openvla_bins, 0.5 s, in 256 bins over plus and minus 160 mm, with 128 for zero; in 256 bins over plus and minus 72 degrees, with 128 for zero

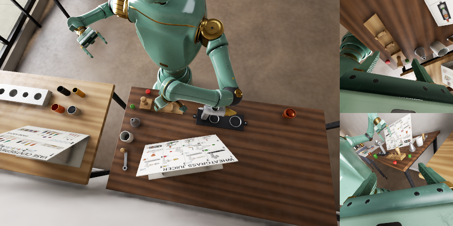R -431 -386 948, 68 73 -7, -73 68 5, 110. L -29 -46 802, -19 21 96, -79 54 -28, 85. Base. Camera 949, -5 -29 -96

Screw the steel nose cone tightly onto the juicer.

128 128 128 128 128 128 255 43 162 164 124 145 139 197 128 128 128
